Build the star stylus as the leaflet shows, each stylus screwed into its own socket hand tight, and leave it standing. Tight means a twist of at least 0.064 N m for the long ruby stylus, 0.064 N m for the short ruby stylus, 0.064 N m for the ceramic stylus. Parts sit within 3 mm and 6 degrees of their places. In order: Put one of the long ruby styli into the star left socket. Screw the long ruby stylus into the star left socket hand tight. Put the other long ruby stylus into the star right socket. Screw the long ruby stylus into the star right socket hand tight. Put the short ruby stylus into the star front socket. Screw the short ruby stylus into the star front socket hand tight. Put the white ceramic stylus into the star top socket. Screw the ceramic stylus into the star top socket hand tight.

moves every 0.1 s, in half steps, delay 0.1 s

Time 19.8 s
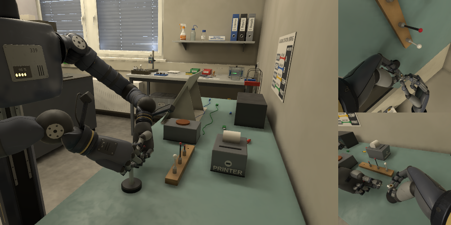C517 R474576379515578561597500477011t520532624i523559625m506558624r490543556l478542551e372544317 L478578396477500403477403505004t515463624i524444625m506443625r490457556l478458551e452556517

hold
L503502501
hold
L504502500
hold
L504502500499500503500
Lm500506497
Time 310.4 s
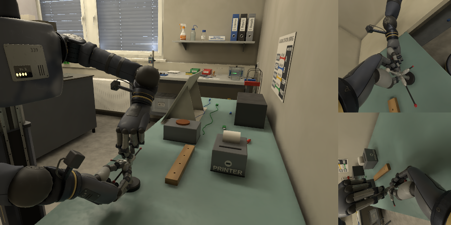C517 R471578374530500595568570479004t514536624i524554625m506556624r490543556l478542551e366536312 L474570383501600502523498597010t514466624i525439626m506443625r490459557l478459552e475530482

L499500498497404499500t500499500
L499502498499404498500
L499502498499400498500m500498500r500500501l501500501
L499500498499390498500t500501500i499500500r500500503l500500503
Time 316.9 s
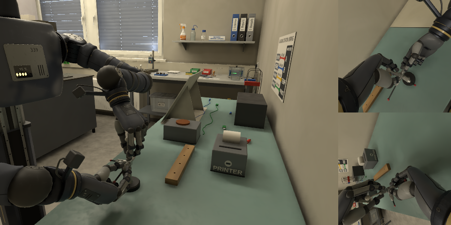C517 R471578374530500595568571479004t514536624i524554625m506556624r490543556l478542551e366536312 L473570383500600502422499563010t514466624i523439626m506442625r491460560l478460553e471537475

L499500498501454497500t501500500i500503499m500504500
L500502500502490499500t501498499i500503499m501500500
L501502502503538501500t502492498i499505498m500502499r500500499l500500499
L501502502504582503500t503486496i498507498m500503498r500500497l500500497e526478568
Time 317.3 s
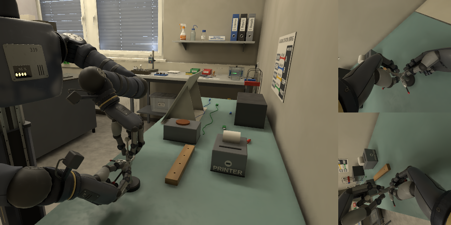C517 R471578374530500595568570479004t514536624i524554625m506556624r490543556l478542551e366536312 L473570382501600501405501531006t514466625i524443626m506446625r490460566l479461560e468540466

L502502503502604503500t502486495i498508497m499505497
L501500502502612503500t502486495i498510496r500500497l501500497
L500500500499608503500r500500497l501499497e520462556
L502500499499598503500
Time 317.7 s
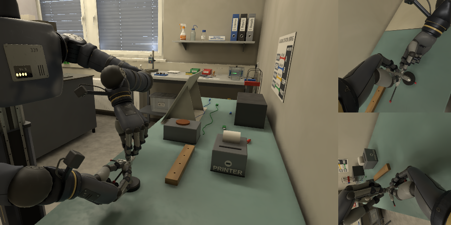C517 R471578374530500595568571479004t514536624i524554625m506556624r490543556l478542551e366536312 L473570383501600503449498586002t514462624i524443626m506448624r491460563l479461557e473535481

L502500499499592503500m500503499r500500497l500500498
L502498499500590504500i497511496r500500497l500500498
L502498499502590503500
L502498499499586503500m500502499r499499498l500499498
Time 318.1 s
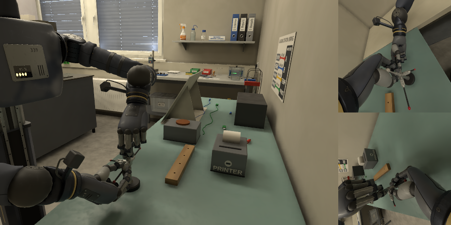C517 R471578374530500595568571479004t514536624i524554625m506556624r490543556l478542551e366536312 L473570383501600503517497598001t514462624i525443626m506448624r491460559l479460554e475529483

L500498500499578503500
L500498500501556502500t501493498i499507498m500501500r500500499
L500498500500520500500t499499500i500501500m500499500r501501501l500501501
L500498500500480500500t499502500i500499500m500497501
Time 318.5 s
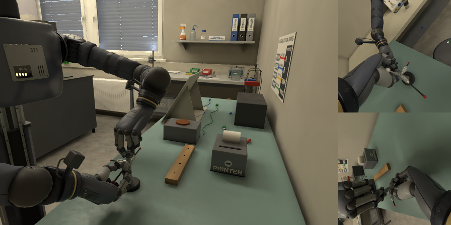C517 R471578374530500595568571479004t514536624i524554625m506556624r490543556l478542551e366536312 L474570382501600502567498575001t516462624i524442626m506450623r490460557l479459552e475528474

L499500503499438498500t499503500i499498500m500496501r500500501
L499500503499412498500m500496500
L497500502499408498500t499501500e497518548
L497502499499408498500i500500499e490532526
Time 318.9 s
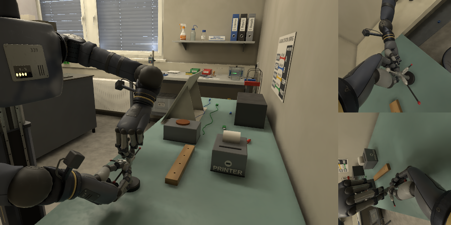C517 R471578374530500595568571479004t514536624i524554625m506556624r490543556l478542551e366536312 L474570383501600502534497594007t515465624i524439627m505446624r491460559l479460553e475529481

L499500498498406497500
L499500498498404497500
L499500498498400497500
L498500497498392497500
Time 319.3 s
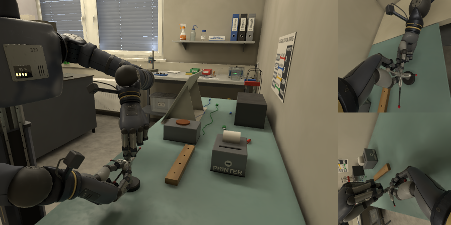C517 R471578374530500595568571479004t514536624i524554625m506556624r490543556l478542551e366536312 L473570383501600503465498594008t514465624i524439626m505445624r491460559l478460553e473534484

L500498496498390497500t501496501i499506500m501502502r499499507l500501506
L500498496498406497500
L498500497498432497500t501499500i500506500m501503501
Rt502513496i498493497 Lt501496499i500503499m500500499r500500502
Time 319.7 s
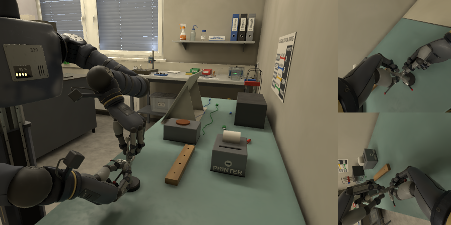C517 R471578374530500595568570479004t514536624i524554625m506556624r490543556l478542551e366536312 L473570383500600502410500543005t514464625i524442626m506446625r490460564l478461558e469540470

L503502501502508499500t503490497i499505498m500502498r500500499l501499500
L503502501503556501500t503484495i498506497m499504497r500500497l501499497
L501500502501592502500t503483494i498508497m499506498e527476577
L501500502499608503500r500500497
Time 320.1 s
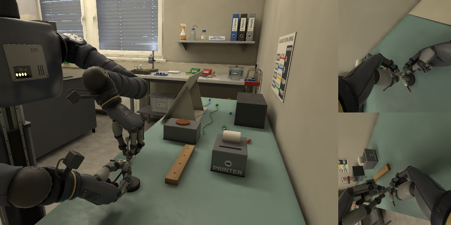C517 R471578374530500595568570479004t514536624i523554625m506556624r490543556l478542551e366536312 L473570382501600503412500548003t514463625i524442626m506447624r490460564l479461558e469540470

L501500502499610503500i498511496m500503499r500500497l501500498e524464567
L502498499499604503500t500486495l501500498
L501498497499596503500i497512496r500500497l500500498
L501498497499590503500
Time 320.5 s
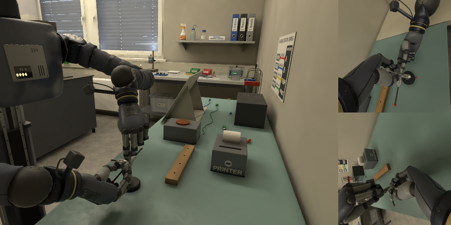C517 R471578374530500595568570479004t514536624i523554625m506556624r490543556l478542551e366536312 L473571383502600503473498596000t517461624i525441626m506450623r490460561l479460555e474533484

L502498499500590504500t497488496m500499501r500499497l500500498
L502498499499590503500
L499498498499582503500t494489496i497514495m501497502r500499498l500499498
L499498498501572502500
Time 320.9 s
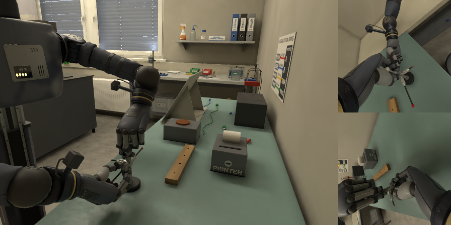C517 R471578374530500595568571479004t514536624i523554625m506556624r490543556l478542551e366536312 L474570383501600502540497592000t519459624i524440627m505452623r490459558l479460553e475530480

L497498499500548500500t492490496r500499499l500499499
Li498513495m501495502l500499499
Rt502515495i499495498m500499500 L498498501500504500500t491490496i498514495m501494503r500499499
hold
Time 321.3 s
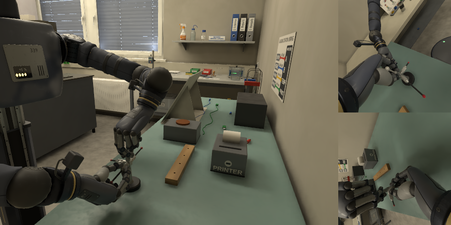C517 R470578374530500595568571479004t513535625i523553625m506555624r490543556l478542551e366536312 L474570382501600502569498572000t519459624i524440627m506454622r490458557l478459551e474529473

Li497515495m501493503r499499499
L497498499500502500500t497493497i498509497m500496501r500499500
L496498497499510498500t502499500i499501500m500499500r500500501
L495498498498512497500t503501500i499498500r500501500
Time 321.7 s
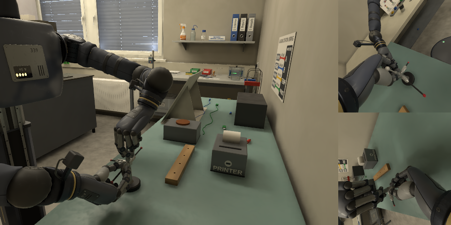C517 R471578374530500595568571479004t513535625i523553625m505556624r490543556l478542551e366536312 L474570382501600502570498572000t516459624i526441626m506453623r490457556l478458551e474529472

Lt502502500i499497500m500497500
L498500501502492499500t501503499i500497499m500495500
L500500500502472499500t499506499i500495499m500489501r500500502l500501501e505496525
L500502500499450498500t498509500i499496499m501484503r500500504
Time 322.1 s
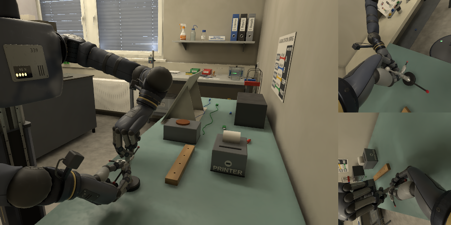C517 R471578374530500595568571479004t513536624i523554625m505556624r490543556l478542551e366536312 L473570382502600501572498570003t519462624i525437626m505452622r490458556l478458551e474529472

L499502503499426498500t497508500i499499499m501483503r500501503l501502505
L499502503499412498500t497504501i499502500m501490502r500501506l501501504
L498500501496410497500m500498501l501502504
L497500499496412497500m500502500r500501504l500500504
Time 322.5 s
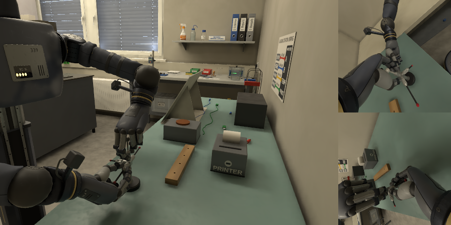C517 R471578374530500595568570479004t514536624i523555625m505556625r490543556l478542551e366536312 L473570382502600502528497596022t516471624i524435625m506434625r490459560l478461555e475529482

L499500498497410499500t500499500r500500502l500500504
L499500498497408499500r500500502l501500502
Ri499493497m500497498 L499500498497406499500m500501500r500500502l501500501
L501500497497406499500
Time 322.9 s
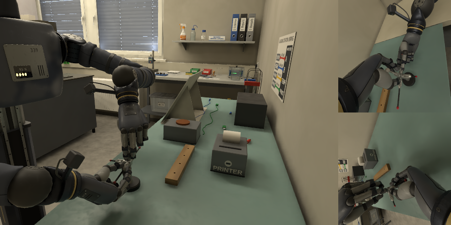C517 R471578374530500595568570479004t514536624i523555625m505556625r490543556l478542551e366536312 L473570382502600502462499592019t515471625i524436626m506435625r490460565l478461559e474532483

L501500497499406498500
L499500498499414498500
L499502498500440500500
L500502500502466499500e490502466
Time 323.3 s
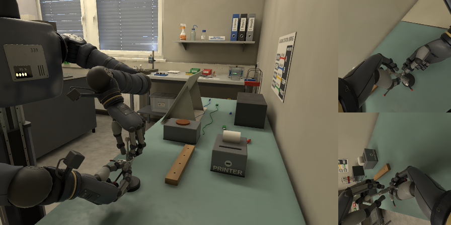C517 R471578374530500595568571479004t514536624i524554625m505556624r490543556l478542551e366536312 L473570382502600500412502547019t515470624i524436626m506436625r490460566l479461559e470537471

L501502502502484499500
hold
hold
hold
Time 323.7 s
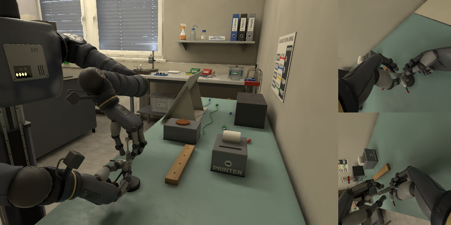C517 R471578374530500595568571479004t514537624i524554625m505556624r490543556l478542551e366536312 L473570382502600500405502532019t515470624i524436626m506436625r490460566l479461559e469538467

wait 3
L500502500
hold
hold
L502500499503490501500t500498500i500503500m500501500
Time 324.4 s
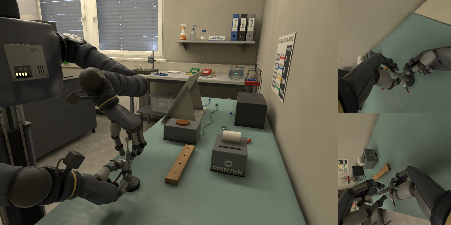C517 R471578374530500595568571479004t514537624i524554625m505556624r490543556l478542551e366536312 L473570382502600501405502532019t515470624i524436626m506436625r490460566l479461559e469538467

L502500499504480503500t500495500i500506500m500504500
Lt500495500i500506500m500504500
Lt500495500i500506500m500504500
L501500502501506502500t500495500i500506500m500505500
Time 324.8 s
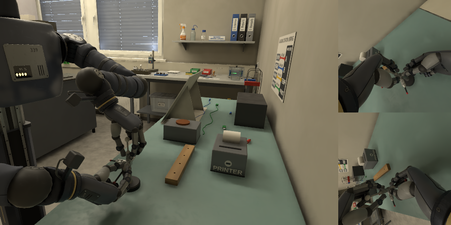C517 R471578374530500595568571479004t514536624i524554625m505556624r490543556l478542551e366536312 L473570382501600503403500524010t515466625i524442626m506440625r490460566l479461559e468538464

L501500502501514502500t499500500i500507500
L501500502500524500500i499501499m500505500
L500500500500530500500t500498499i499502498m500501500
L500500500501532502500t501488497i498507498m500502499r500500499l500500499
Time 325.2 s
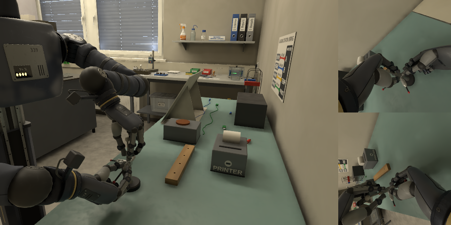C517 R471578374530500595568571479004t514536624i524554625m505556624r490543556l478542551e366536312 L473570382501600503407500537007t515466625i524444627m506444625r490460566l479461559e469538466

L500500500501534502500t502481494i498512497m499505497r500500497l500500498e511490528
L500500500500534500500i498512496l501500497
L500500500498532501500i497512495m500507496r500500497
L500500500499532503500t501483494i496512495r500500497l501499497
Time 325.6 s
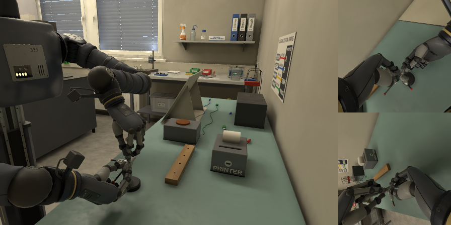C517 R471578374530500595568571479004t514536624i524554625m505556624r490543556l478542551e366536312 L473570382501600503419499559002t516462624i525446626m506444625r490460563l479461557e471536472

L500500500501534502500t500486495i496510496m500506497r500500497
L500500500500534500500t500485495r500500497l500500498
L500500500498532501500i497512496m500505498r500500497l500500498
L502500499499532503500e507486521
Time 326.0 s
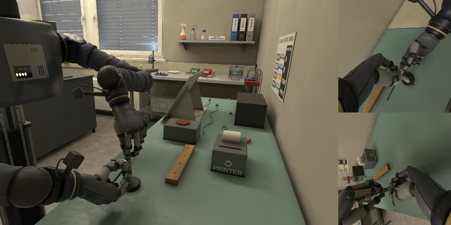C517 R471578374530500595568571479004t514536624i524554625m505556624r490543556l478542551e366536312 L473570382501600503436499577002t517462624i524444627m506445624r490460560l479460554e473535478

L502500499501532502500t498486495i497513495r500499498l500499498
L500500500501534502500
L500500500501534502500
L500500500499532503500t498484493m500504497r499499499l500499499
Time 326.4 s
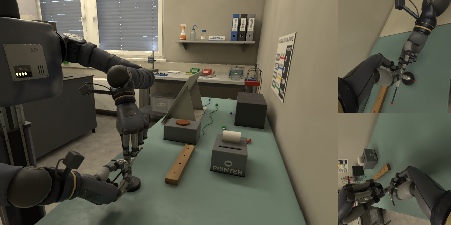C517 R471578374530500595568571479004t514536624i524554625m505556624r490543556l478542551e366536312 L473570382501600503458497591001t519462624i525444627m506447624r491459558l479459552e474532482

L500500500498530501500t497482492i496514494m500505497
L500500500500520500500t497480492i496516494m500505497
Lt496481492r500499499
Lt497481492i495515494m500506497
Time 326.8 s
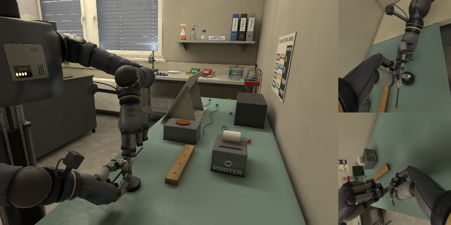C517 R471578374530500595568571479004t514536624i524554625m505556624r490543556l478542551e366536312 L473571382501600503475497597000t521460624i526445627m506447624r490458557l478459551e474531484

Lr500499499
hold
Lt496488495i497509496m500502498r500500501l500500501
Lt495501499i499499498m500495500r500501504l501503503
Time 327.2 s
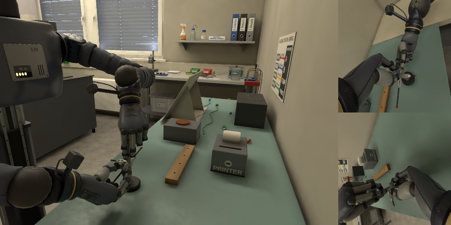C517 R471578374530500595568571479004t514536624i524554625m505556624r490543556l478542551e366536312 L473571382501600503475497597000t521460624i525444627m506447624r490458556l478459551e474531484

L500500500500498500500t494509501i500494499m501490502r500501506l501503506
L500498500500492500500t494511501i500493499m501489502r500501505l501502507
L500498500500476500500t497510501i499494499m501489502l500500505
L500500500500462500500t499504501i499497500m500496501r500500502
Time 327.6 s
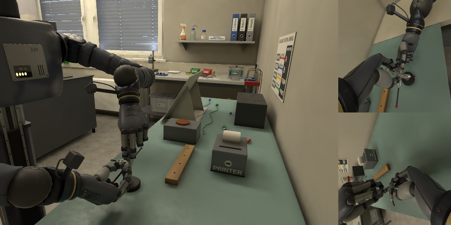C517 R471578374530500595568571479004t514536624i524554625m505556624r490543556l478542551e366536312 L473570382501600503470497595016t515468624i525437625m506437625r490459562l479462558e474531484

L499500498499472498500t500501500m500499500r500500502
Lm500502500r500500502
L500502500i500501500r500500502
hold
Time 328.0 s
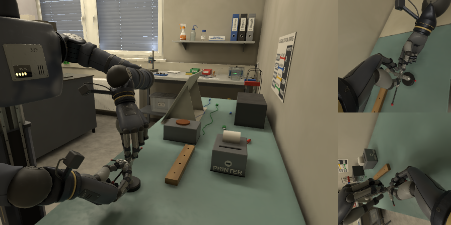C517 R471578374530500595568571479004t514536624i524554625m505556624r490543556l478542551e366536312 L473570382501600503455498589020t515470624i524435625m506435625r490459565l479461559e474533482

Lr500501501
hold
L502500499503502501500
L501500497512508498500
L501500497522512494500t500496500i500504500m500504500
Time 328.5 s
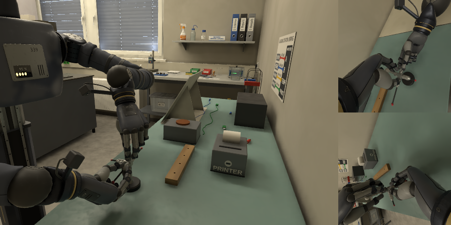C517 R471578374530500595568571479004t514536624i524554625m505556624r490543556l478542551e366536312 L473570382501600503455497589019t515470624i524436625m506436625r490460566l479461559e474533482

L503500496518508495500i500505500m500505500
Lt500496500i500505500m500505500
Lt500496500i500505500m500506500
Lt500496500i500502500m500505500
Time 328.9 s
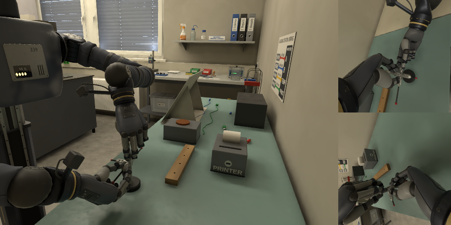C517 R471578374530500595568571479004t514536624i524554625m505556624r490543556l478542551e366536312 L473570382504599514460489591011t515467624i524440626m506441625r490460566l479461559e475530477

Lt500496500i499500500m500506500
L500500500t500499500i499502500m500501500
Lt501492497i499507498m500504497r500500499l500500499
Lt501486495i498510497m499506496r500500497l501500497
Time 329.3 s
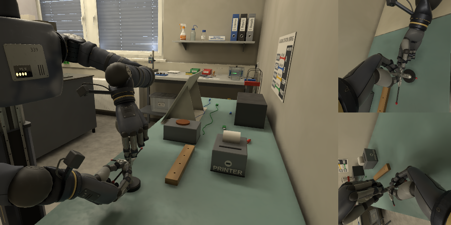C517 R471578374530500595568571479004t514536624i524554625m505556624r490543556l478542551e366536312 L473570382504599514460489591007t515465625i524441626m506445626r490460566l479461559e475530477

Lt501485495i498510496m499507496
Lt501486495i498510496r500500497l501499497
Lr500500497l501500497
L500500500500502500500m500505498l500500498
L500500500501508502500r500500497l500500498
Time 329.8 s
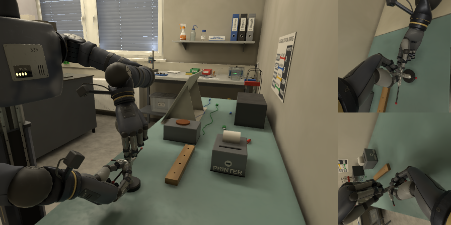C517 R471578374530500595568571479004t514536624i524554625m505556624r490543556l478542551e366536312 L473570382504599514460489591003t515463624i524443626m506447624r490460562l479461555e475530477

L502500499501516502500
L502500499500524504500r500499497l500499498
L500500500501528506500e506488510
L500500500501532506500t501485494i497511496l500499498
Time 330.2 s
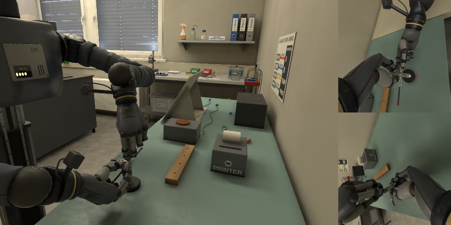C517 R471578374530500595568571479004t514536624i524554625m505556624r490543556l478542551e366536312 L473570382504599514471488595002t516463624i524442626m506448624r490460559l479460553e475529478

L500500500502534503500r499499499
L500500500502532503500i498512496l500499499
L500500500501532506500t499485494r500499499l500499499
L500500500501534506500t498484494i498513495r500499499
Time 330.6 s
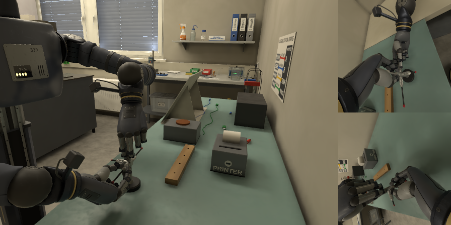C517 R471578374530500595568571479004t514536624i524554625m505556624r490543556l478542551e366536312 L473570382504599514495486599002t517462624i524441626m506449624r490459557l478459551e476527478

L500500500500532504500
L500500500502532503500i496513495r500498499
L500500500503534505500t498484494
L502500499501534506500i496514495
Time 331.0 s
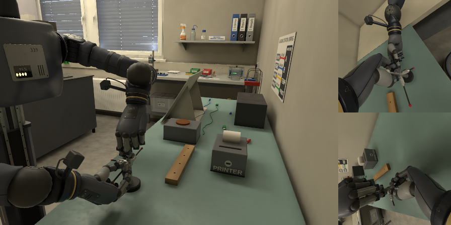C517 R471578374530500595568571479004t514536624i524554625m505556624r490543556l478542551e366536312 L473570382504599514520486597000t518461623i525442626m506449624r490458556l478458551e476527477

L500500500500532504500t496484493i497515494
L500500500502532503500
Rt502515494i498494498m500498499 L500500500503532505500t495483493i497516494
L499500498503534505500
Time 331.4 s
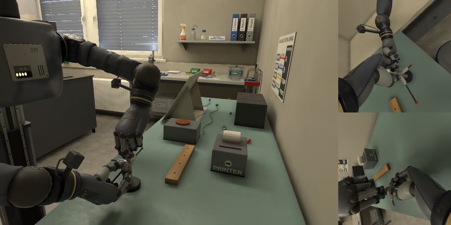C517 R471578374530500595568571479004t514536624i524554625m505556624r490543556l478542551e366536312 L474571382504599514544486589000t518460623i525442626m505450623r490457556l478458551e475527473

L499500498502532503500t496488496i497511496m500501500
L500500500501518502500t498496499i499504499m501500500
L499500503499504503500t500501500i500499500m500498500
L499500503489498504500t499503500i500498500m500497500
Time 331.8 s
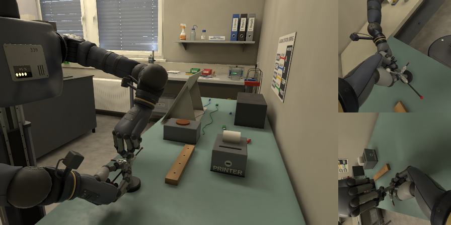C517 R471578374530500595568571479004t514536624i524554625m505556624r490543556l478542551e366536312 L474570382504599514562486577000t519460623i525442626m505451623r490457556l478458551e474527469

L502500503478494506500t499504499i499497499m500495500
L502500503481478504500t499504500i500496500m500494501e503514546
L501500502493456499500t498507500i499495499m500487502r500502504l500501504
L498500501499434498500t497505501i499497499m501485503l500501503
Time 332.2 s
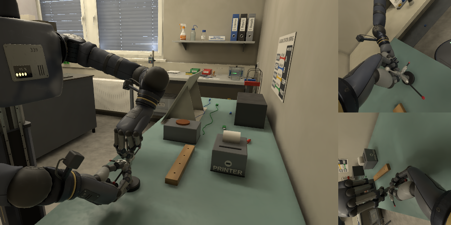C517 R471578374530500595568571479004t514536624i524554625m505556624r490543556l478542551e366536312 L474571382501600503556497583006t519464623i525438626m505448622r490457556l478458551e474530476

L498500501499418498500t497504501i499499499r500502507l501502506e498514542
L500500500499412498500t498502501m501497501r500501504l500500503
L499500498499410498500i499501500m500502500r500500504l500500503
L499500498499406498500r500500502l500500502
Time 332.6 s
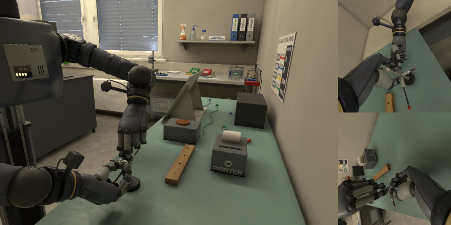C517 R471578374530500595568570479004t514537624i524554625m505556624r490543556l478542551e366536312 L473570382501600503502497600020t516470624i524435625m506434625r490459562l478460556e474532484

L499500498499402498500r500500502
L499500498501400497500r500500502
L498502497501400497500l500500501
L501502497501418497500r500501501
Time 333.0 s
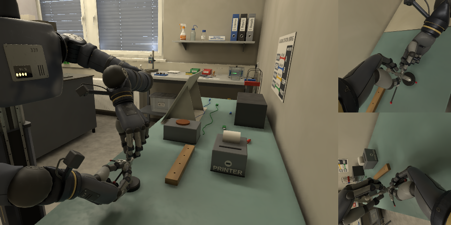C517 R471578374530500595568570479004t514537624i524554625m505556624r490543556l478542551e366536312 L473570382500600502434498576019t515470624i523436625m506436625r490459565l478460558e472536478

L502500499501448497500
L500502500502474499500
Ll501501501
hold
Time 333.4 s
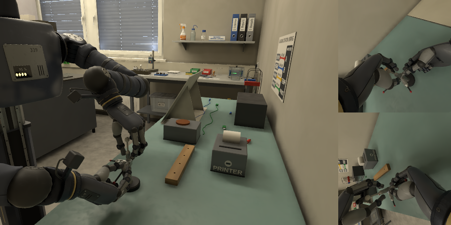C517 R471578374530500595568570479004t514537624i524554625m505556624r490543556l478542551e366536312 L473570382501600502409500541019t515470624i523436625m506436625r490460566l478460559e469539469

hold
L500500500501498497500
L497500499498492488500
L493500499494488478500t500496500i500503500m500504500
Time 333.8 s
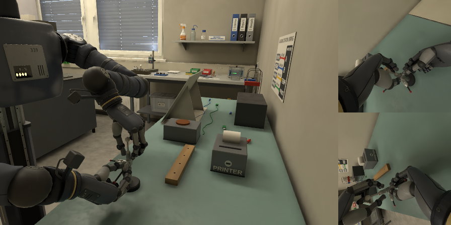C517 R471578374530500595568570479004t514537624i524554625m505556624r490543556l478542551e366536312 L473570382501600502408500540019t515470624i523436625m506436625r490460566l479461560e469539468

L495502498497492483500t500495500i500504500
Lt500495500m500505500
Rt502514495i498493497 Lt500495500i500504500m500505500
Lt499500500i500504500m500505500
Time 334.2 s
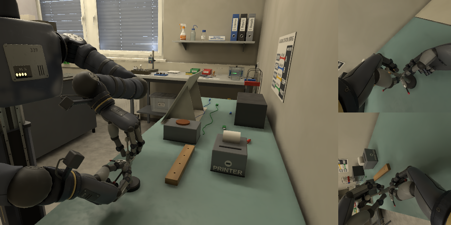C517 R471578374530500595568570479004t514537624i524555625m505556624r490543556l478542551e366536312 L473571382512599501407511534011t515466625i523439625m506440625r490460566l479461560e468540466

Lt500501500i500504500m500505500
L500500500i500504500m500505500
Li500505500m500500499
L500500500t500494498i500501499m500502498
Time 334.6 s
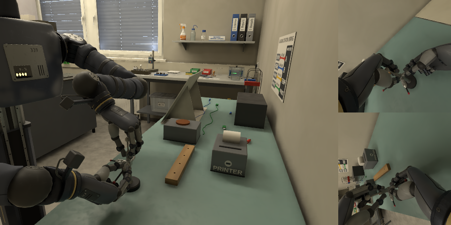C517 R471578374530500595568570479004t514537624i524554625m505556624r490543556l478542551e366536312 L473570382512599501407511534007t515467625i524443625m506445626r490460566l479461560e468540466

Lt501485496i499504498m500505497r500499498l500499498
Lt501483494i498505497m500507497r500500497l501500497
Lt501485495i498507497l501500497
Lm499508497r500500497l501500497
